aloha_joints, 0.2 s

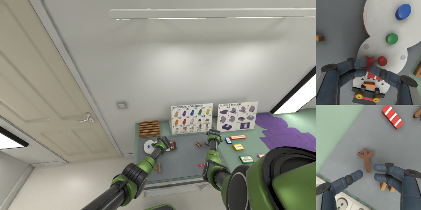R joints 39 21 56 -11 -37 -164, 515 -585 902, 0 0 -100, -66 75 0, 21, tips 0 -19 130, 12 18 131, -12 18 131. L joints -42 34 32 -40 -44 -112, 553 -146 898, -1 0 -100, 100 3 -1, 4, tips 0 10 129, 12 -11 131, -12 -11 131. Torso joints 838. Base. Camera 116 -21 1849, 72 -16 -68, -21 -98 0
[-0.741, 0.602, 0.566, -0.703, -0.760, -1.948, 0.03, 0.000, 0.010, 0.129, 0.012, -0.011, 0.131, -0.012, -0.011, 0.131, 0.675, 0.366, 0.972, -0.186, -0.652, -2.867, 0.16, 0.000, -0.019, 0.130, 0.012, 0.018, 0.131, -0.012, 0.018, 0.131, 0.838, 0.000, 0.000, 0.000]

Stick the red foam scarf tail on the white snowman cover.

[-0.740, 0.607, 0.547, -0.713, -0.751, -1.934, 0.00, 0.000, 0.004, 0.125, 0.012, -0.006, 0.128, -0.012, -0.007, 0.130, 0.675, 0.365, 0.973, -0.186, -0.653, -2.867, 0.16, 0.000, -0.019, 0.130, 0.012, 0.019, 0.131, -0.012, 0.019, 0.131, 0.838, 0.000, 0.000, 0.000]
